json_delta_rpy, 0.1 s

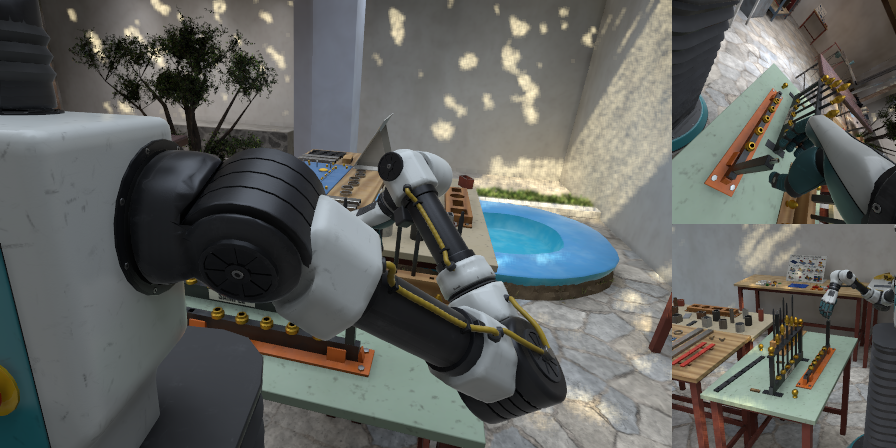R 408 -251 233, 15 0 -99, 15 99 2, 40, tips 15 19 125, 21 75 125, 4 74 125, -12 72 122, -28 74 109. Base. Camera -254 -275 585, 92 9 -38, 11 -99 4

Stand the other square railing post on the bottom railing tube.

{"arm": {"position": {"x": 6.5, "y": -1.6, "z": 5.9}, "rotation": {"roll": -0.3, "pitch": 0.3, "yaw": -2.2}, "grip": 0.41}}
